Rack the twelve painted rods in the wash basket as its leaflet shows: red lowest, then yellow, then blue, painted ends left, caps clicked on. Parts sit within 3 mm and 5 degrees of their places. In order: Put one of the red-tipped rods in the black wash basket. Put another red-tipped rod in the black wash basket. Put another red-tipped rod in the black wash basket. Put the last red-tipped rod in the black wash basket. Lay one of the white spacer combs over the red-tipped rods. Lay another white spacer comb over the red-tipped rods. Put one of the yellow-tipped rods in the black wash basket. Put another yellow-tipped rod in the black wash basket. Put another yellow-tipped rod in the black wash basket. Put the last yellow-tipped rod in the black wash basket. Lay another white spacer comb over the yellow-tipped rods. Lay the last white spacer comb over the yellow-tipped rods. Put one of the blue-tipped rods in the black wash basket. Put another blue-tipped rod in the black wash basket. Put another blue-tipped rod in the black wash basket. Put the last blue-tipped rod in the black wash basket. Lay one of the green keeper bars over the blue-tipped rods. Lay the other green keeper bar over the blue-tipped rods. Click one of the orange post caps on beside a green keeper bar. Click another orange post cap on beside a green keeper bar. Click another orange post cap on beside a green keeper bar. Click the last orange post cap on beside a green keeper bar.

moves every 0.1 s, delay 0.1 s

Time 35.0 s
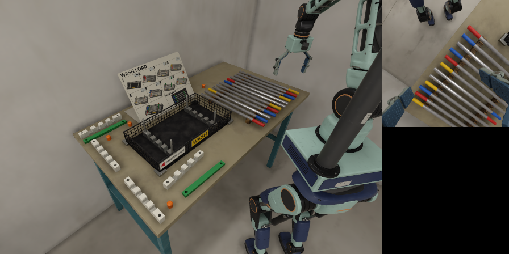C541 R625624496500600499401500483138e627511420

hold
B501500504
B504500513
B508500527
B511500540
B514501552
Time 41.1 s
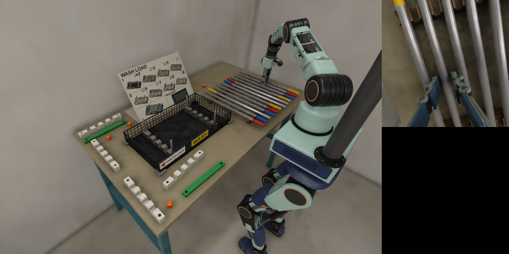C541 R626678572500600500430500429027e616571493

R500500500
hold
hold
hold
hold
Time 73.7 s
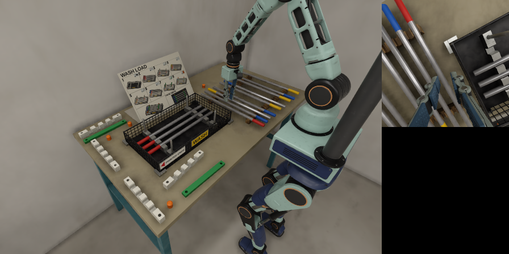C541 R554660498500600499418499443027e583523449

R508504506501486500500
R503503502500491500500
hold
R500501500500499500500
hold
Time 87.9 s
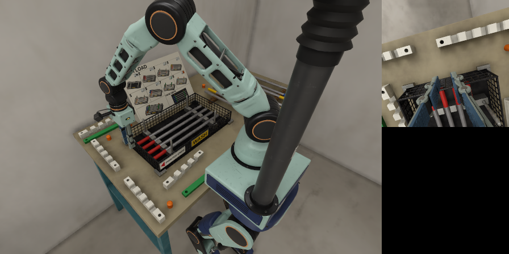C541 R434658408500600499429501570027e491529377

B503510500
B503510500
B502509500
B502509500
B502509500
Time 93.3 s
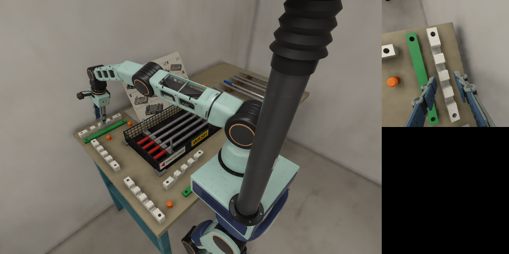C541 R379673467473596507430475567041e466585410

hold
hold
R499502500
R498505500
R498507500
R499506500
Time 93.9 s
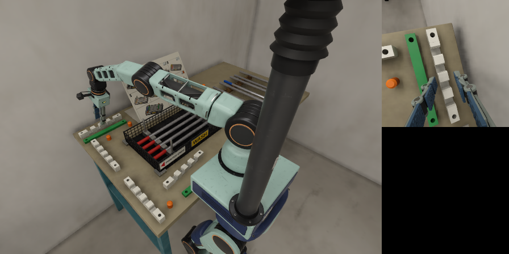C541 R379673467473596508431475567041e466586410

R499505500
R499506500
R499506500
R499505500500500501500
R500505500
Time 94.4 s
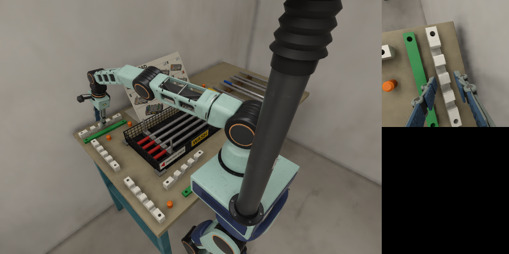C541 R378677467473596508431475568041e466589410

R500506500
R500506500
R500506500
R500505501
R500505501
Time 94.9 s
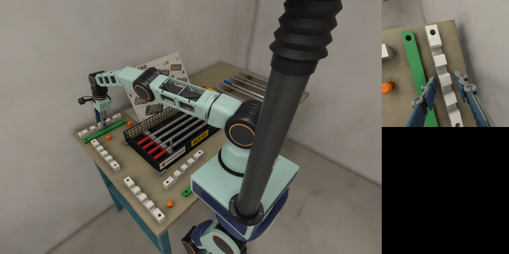C541 R378680466472596508431475568041e466591411

hold
hold
R500500500500500500460
hold
hold
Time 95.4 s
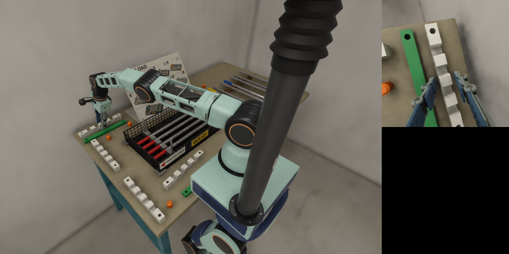C541 R378681467472596508431474568041e466592411

hold
hold
hold
hold
hold
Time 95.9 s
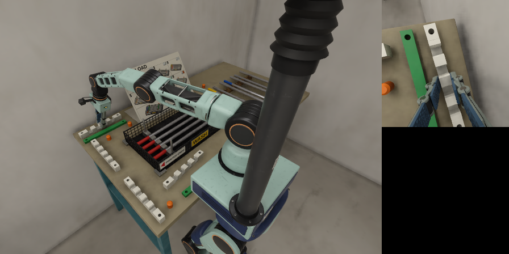C541 R378680467472596508431474568025e466592411

R500494500500499499500
R500484500500497499500
R500467500500494499500
R501452499500492499500
R501446499500491498500
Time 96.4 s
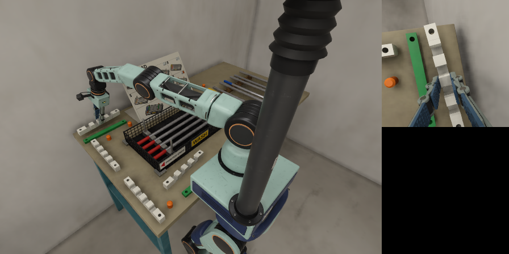C541 R378671467473596506426475563024e467589411

R501449499500491498500e505511509
R502467499500494499500e503515509
R502487500e501507505
hold
R500499500500500500500
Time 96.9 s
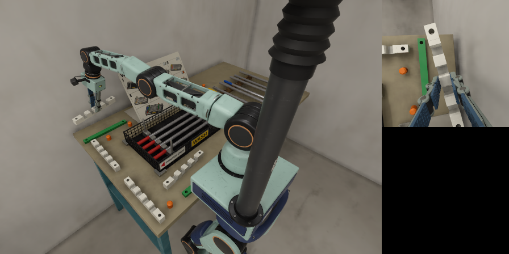C541 R378653466474597503420477555023e468590414

hold
hold
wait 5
R504495498500497500500e502475501
R510490495500494499500e506453499
R518485491500491498500e513443497
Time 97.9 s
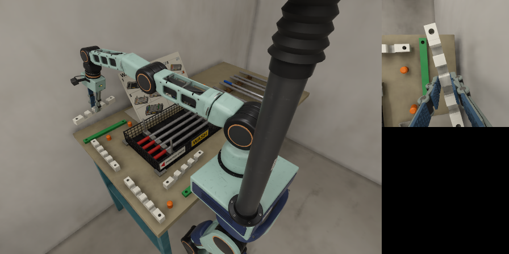C541 R379652466475597502418477552023e469585414

R525486487500490498500e516441496
R529486484500489498500
R537487480500488497500
R546489477499487496500
R552492474499487497500
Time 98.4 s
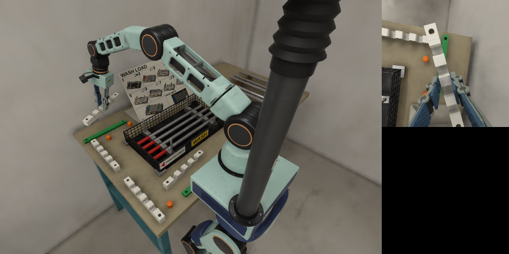C541 R395645457478598498408480534023e478555411

R551495475499489497500
R551498475499490497500
R550498476499490497500
R553499477499488496500
R553500480499487496500
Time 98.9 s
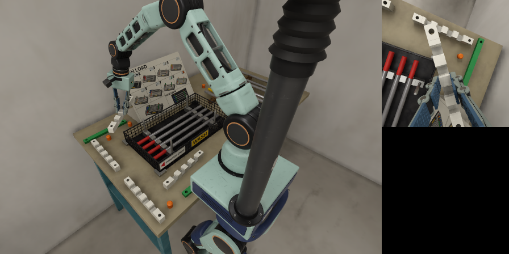C541 R423643444482598494403483514023e496531405

R555501486499485496500
R557500493499485496500
R557500501499485496500
R554500508499485496500
R553500516499485496500
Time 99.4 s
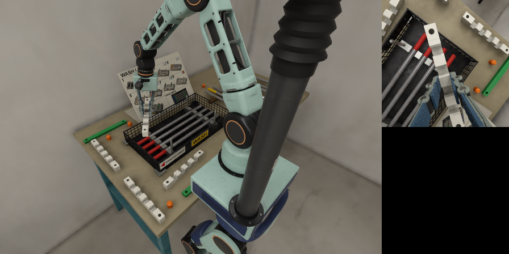C541 R453643440490599490402488487023e511520401

R552500522500485496500
R549500528500486496500
R548500532500487496500
R545500536500489497500
R543500537500491498500
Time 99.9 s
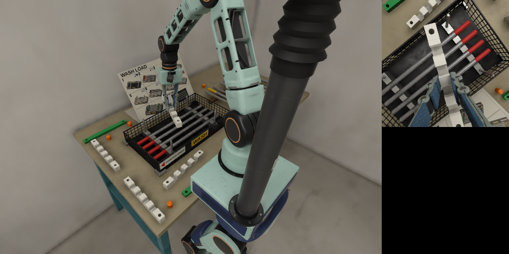C541 R480643454498599488408494461023e521519406

R541501537500492498500e515509519
R541501537501491498500
R543502538501490498500
R541503536500489498500
R538505534500486497500
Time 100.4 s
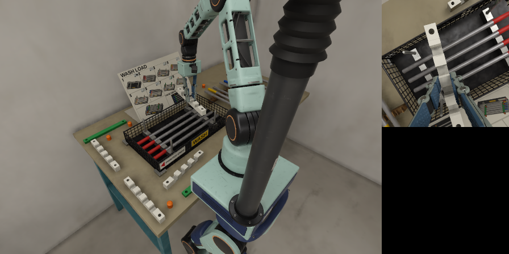C541 R502644475504599488416496446023e528524416

R532507528501485496500
R518506516501488497500
R507504507501491498500
R501501502
hold
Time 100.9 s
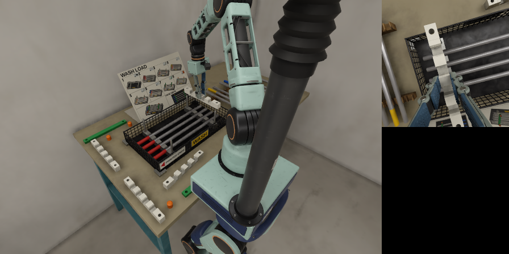C541 R514647485510599489430500429023e531530423

hold
hold
hold
R500500499
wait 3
R499501500499500501500
R499502499498500502500
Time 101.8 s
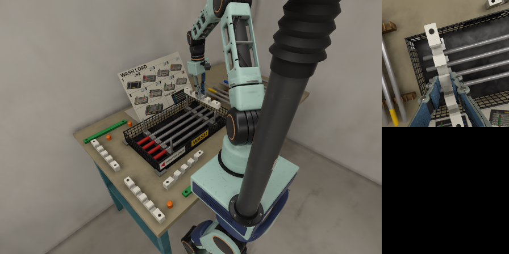C541 R513647485510599489430500429023e531530423

R499505499497500503500
R498507499497501504500
R498507499497501504500
R499505500498501503500
R500505500
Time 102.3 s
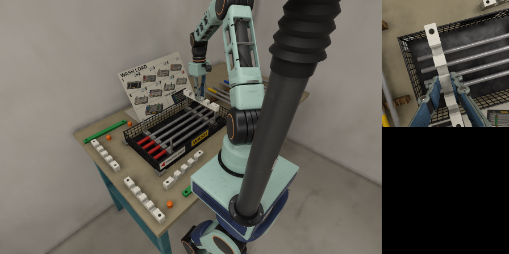C541 R513650484504599484430492430023e533532426

R500506500
R500506499
R500507500
R500512500
R500517500
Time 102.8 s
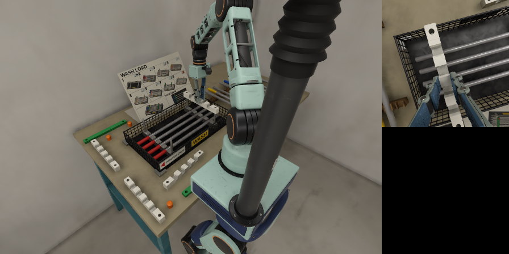C541 R512654484504599484429491430023e534534428

R500521500
R500522500
R500523500
R500522500
R500518500
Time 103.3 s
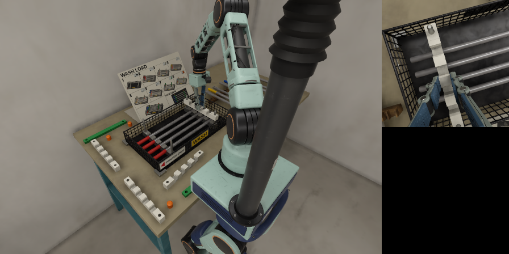C541 R513666484504599483429491430023e533539432

R500513500
R500509500
R500506500
R500503500
hold
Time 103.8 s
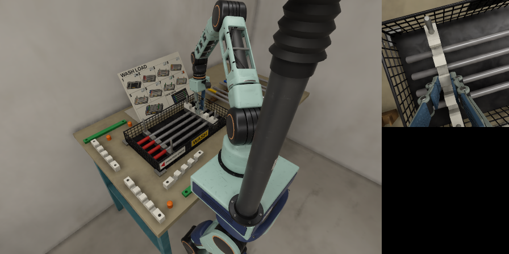C541 R513672484504599484429491430023e532543435

hold
R500501500500500500515
R500501500500500500514
hold
hold
hold
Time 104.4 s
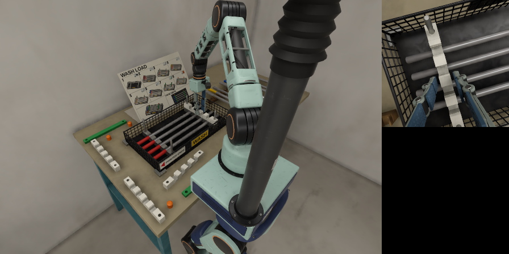C541 R513672484504599484429491430038e532543435

hold
R499496500
R499488499
R494476496501500500504
R487465492
R477462486502499501500
R467467480
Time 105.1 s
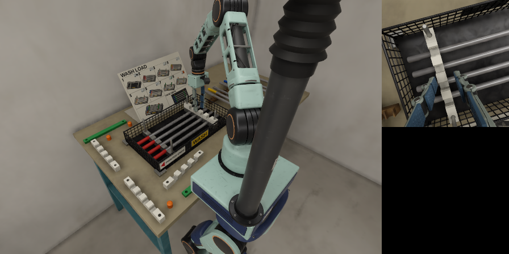C541 R510663483504599485429492430042e531537430

R461476475501500500500
R458484474501501500500
R455489473
R455494473501500500500e484494489
R454497472
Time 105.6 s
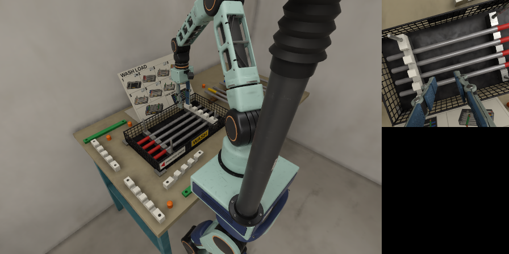C541 R489650470503599488429494430042e524527418

R454499472501500501500
R454500472
R454500472501500501500
R453500471
R455500472501500500500
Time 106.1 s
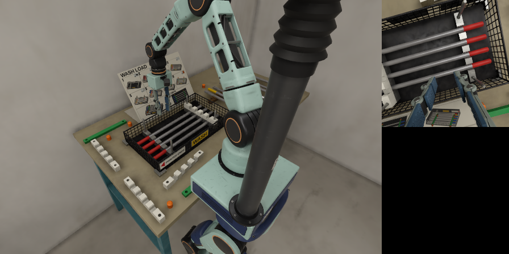C541 R464649454502600491429495429042e513526413

R454500472501500501500
R454500472501500501500
R453500471502500501500
R454500471
R454501472
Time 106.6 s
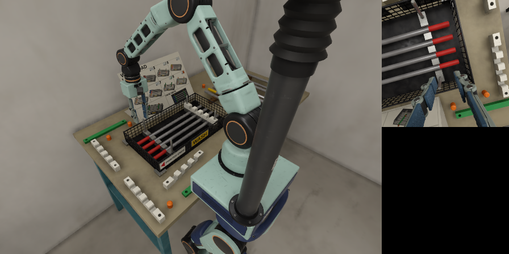C541 R440650439502600493429497429042e500529407

R454503472501500501500
R454506472
R456510473502500501500
R458516475502500501500
R460524475502500501500
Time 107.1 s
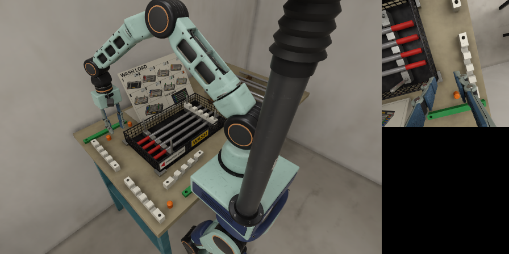C541 R415652424502600496429498429042e485537401

R466532479502500501500
R474540484502500501500
R485537491502500501500
R493529496
R498517499
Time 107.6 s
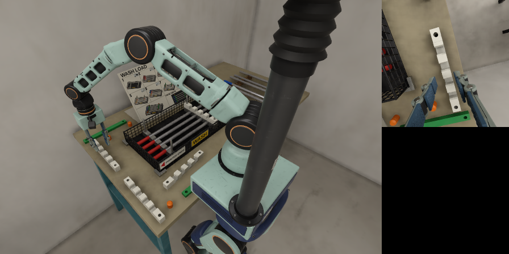C541 R400669414502600499429501429042e470552396

R500507501
hold
hold
hold
R500501500
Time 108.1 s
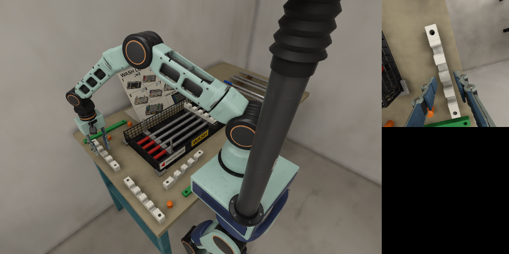C541 R399674413501600499429500429042e469555396

R501504501500500501500
R501506501
R501506501
R500505500
R500506500
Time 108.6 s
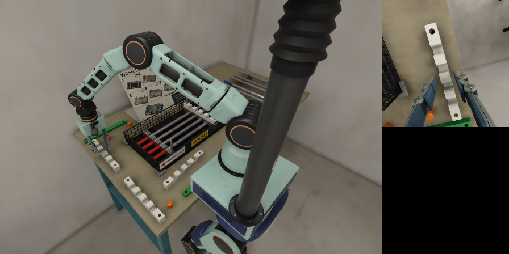C541 R399676414500600499429500429042e469555397

R500506501
R500506501
R500505500
R500505500e500503503
R500506500e500504503
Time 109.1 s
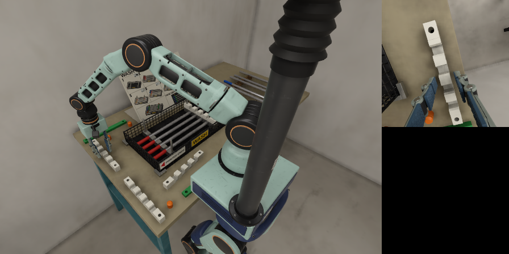C541 R399679414500600499429500429042e468557397

R500506500e499504501
R500506499e499503500
R500505499e499503500
Re500501500
hold
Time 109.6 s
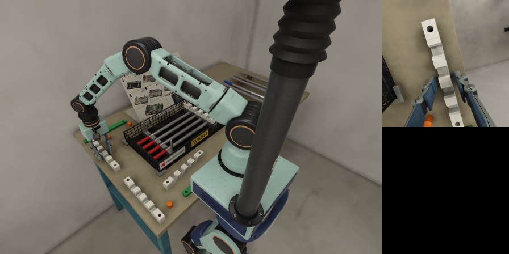C541 R399682414500600499429500429042e468559398

R500499500500500500460
R500500500500500500460
R500500500500500500460
R500500500500500500465
hold
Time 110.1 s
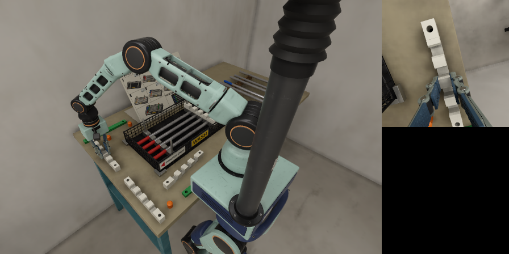C541 R399682414500600499429500429023e468559398

hold
hold
hold
R501492500
R502481501
R508465503
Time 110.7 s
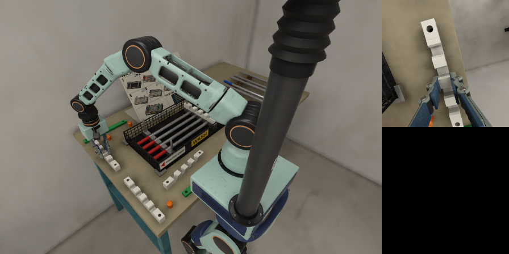C541 R400680414500600499429500429023e468558398

R516456504
R527454507
R536460510
R543468512500499499500
R548474513
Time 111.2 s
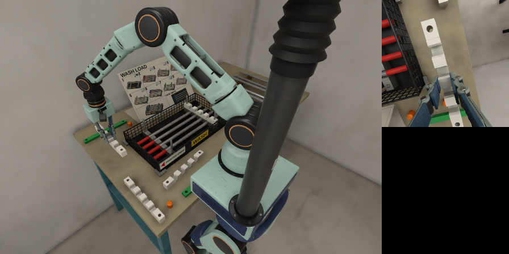C541 R413658418499600500429499429023e480540397

R551481514
R552485514
R553489514
R553492515
R554495515
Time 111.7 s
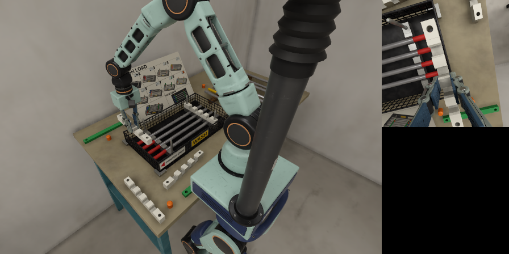C541 R440650425500600500430500429023e499524397

R549497513
R538498510
R524499506
R511500503
R503500501
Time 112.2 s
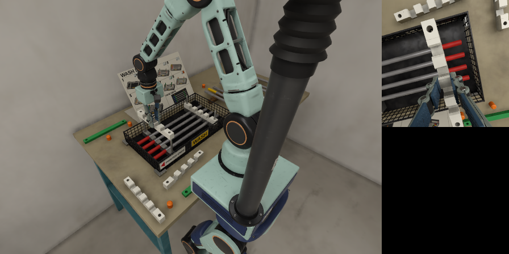C541 R460649431500600500430500429023e512517396

hold
hold
R500503500
R500506501
R500508501
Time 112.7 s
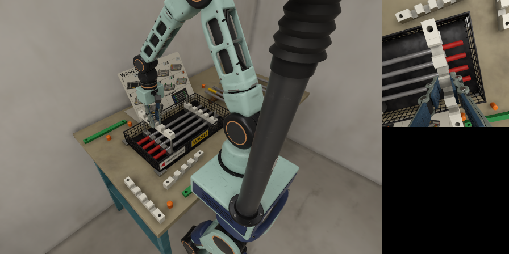C541 R461650431500600500430500429023e512517396

R499508500
R500508499
R500507500
R500506500
R500507500
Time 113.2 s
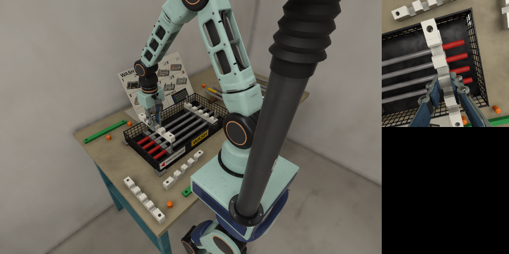C541 R461654431500600500430500429023e510519398

R500512500
R500517500
R500521500e492510512
R500522500
R500522500
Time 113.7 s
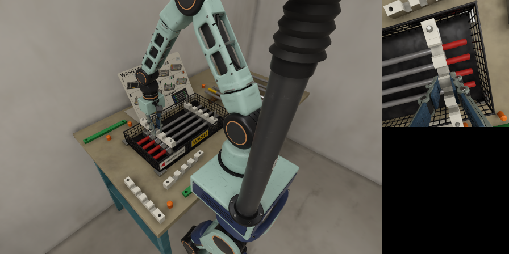C541 R460663431501600499430500429023e506523402

R500521500
R500518500
R500514500
R500510500
R500506500
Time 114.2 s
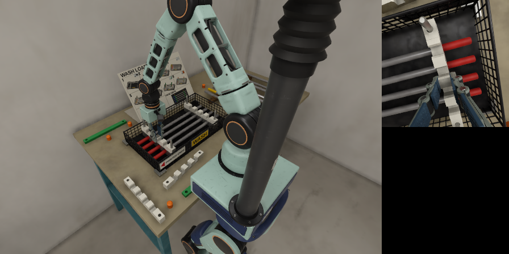C541 R461673431500600499430500429023e501528407

R500502500
hold
hold
R500501500500500500515
hold
hold
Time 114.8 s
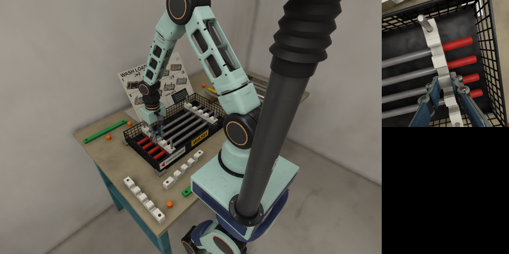C541 R461674431500600499430500429027e500529407

hold
hold
hold
R500497500
R500492500
R500484500
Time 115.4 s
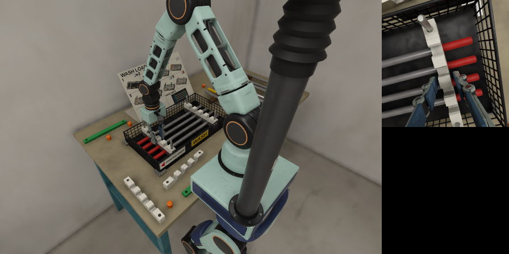C541 R461673431500600499430500429038e501529407

R500475500
R500474500
R500480500
R500489500
hold
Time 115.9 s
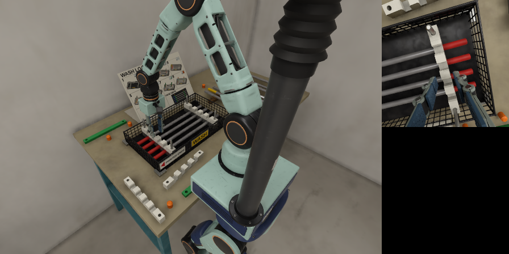C541 R460662431500600500430500429038e506523403

hold
hold
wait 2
B500498500
B500494500
B500489500
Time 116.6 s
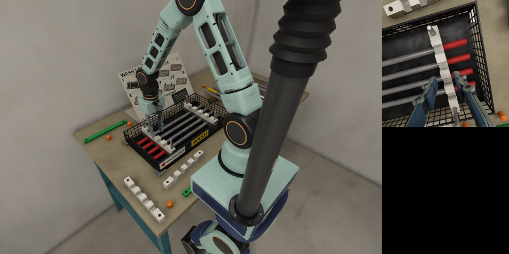C541 R461662431500600499430500429038e507523402

B500485500
B500482500
B500478500
B500474500
B500471500
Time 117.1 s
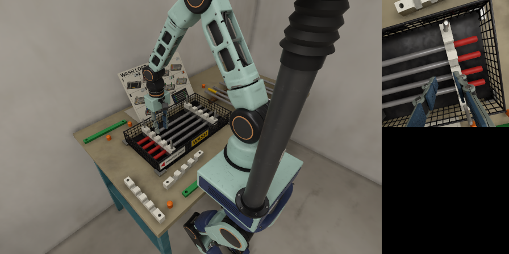C541 R467662437501600500430500429038e513523408

B501469500
B501467500
B500464500
B500464500
B500463499
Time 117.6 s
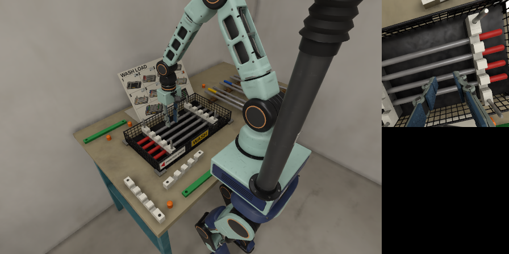C541 R479662450500600499430500429038e525523421

B500462499
B500462500
B500463500
B500464500
B501465500
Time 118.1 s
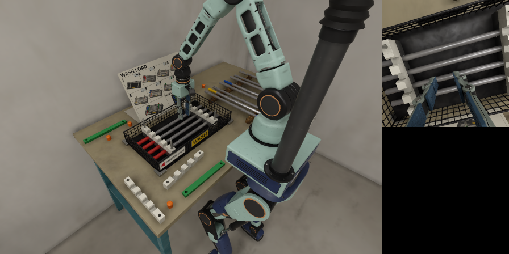C541 R493662464500600499430500429038e539523435

B501467500
B500469500
B500473500
B500476500
B500480500
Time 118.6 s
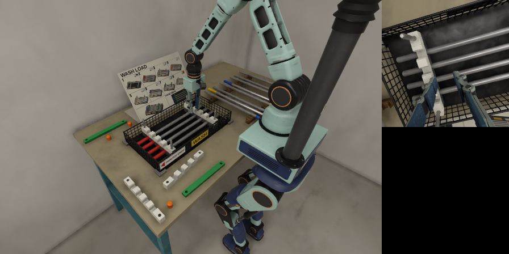C541 R506661476500600499430500429038e552523448

B500483500
B500487500
B500491500
hold
hold
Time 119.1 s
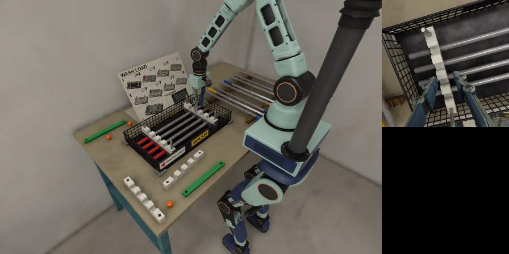C541 R512662482500600499430500429038e558523454

hold
hold
hold
R504495503500500500489
R510490508
